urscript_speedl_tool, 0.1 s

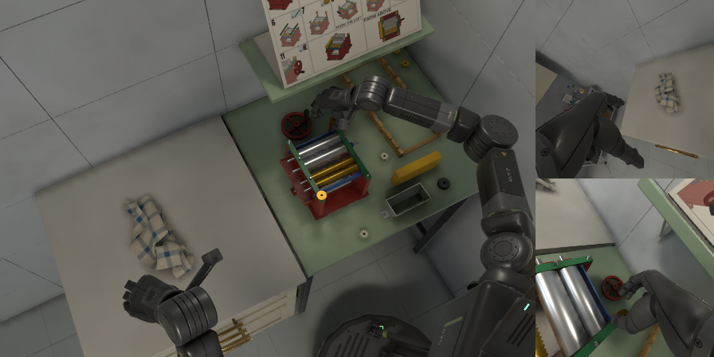R 132 1180 723, 0 100 0, -83 0 56, 37, tips 18 19 125, 24 71 125, 7 71 125, -10 40 66, -22 38 59. L -233 942 172, 0 100 0, 89 0 -45, 96, tips 15 12 123, 21 -106 124, 4 -106 125, -13 -107 122, -28 -104 102. Base. Camera 1329, -3 91 42, 100 3 0

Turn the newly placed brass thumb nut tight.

speedl(in_tool([-0.002, 0.051, 0.000, 0.00, 0.00, 0.00]), a=5) # right
rq_move(168) # right
set_thumb([0.000, 0.000, 0.000]) # right
set_index([0.000, 0.000, 0.000]) # right
set_middle([0.000, 0.000, 0.000]) # right
set_ring([0.000, 0.000, 0.000]) # right
set_little([0.000, 0.000, 0.000]) # right
speedl(in_tool([0.000, 0.000, 0.000, 0.00, 0.00, 0.00]), a=5) # left
rq_move(0) # left
set_thumb([0.000, 0.000, 0.000]) # left
set_index([0.000, 0.000, 0.000]) # left
set_middle([0.000, 0.000, 0.000]) # left
set_ring([0.000, 0.000, 0.000]) # left
set_little([0.000, 0.000, 0.000]) # left
set_base([0.000, 0.000, 0.00])
